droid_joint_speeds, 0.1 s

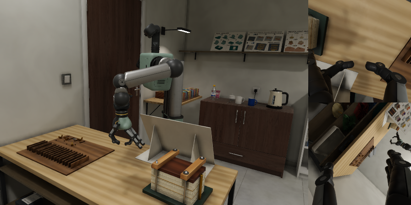R joints 113 128 -138 142 -48 13 3, 279 -221 201, 34 76 -56, -31 65 69, 126, tips 0 -76 145, 23 74 147, 0 74 147, -23 74 147. L joints 107 82 -121 85 -77 3 -122, 418 606 161, -2 2 -100, 82 -57 -2, 24, tips 0 22 129, 23 -102 129, 0 -20 131, -23 -100 131. Torso joints 816. Base. Camera 611 1604 592, -33 -92 -21, -94 33 4

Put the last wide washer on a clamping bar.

[-0.01, 0.01, 0.05, 0.02, -0.02, 0.01, 0.03, 0.00, 0.000, 0.000, 0.000, 0.000, 0.000, 0.000, 0.000, 0.000, 0.000, 0.000, 0.000, 0.000, 0.07, -0.35, -0.22, 0.40, 0.23, 0.00, 0.07, 0.81, 0.000, 0.000, 0.000, 0.000, 0.000, 0.000, 0.000, 0.000, 0.000, 0.000, 0.000, 0.000, -0.011, 0.000, 0.000, 0.00]
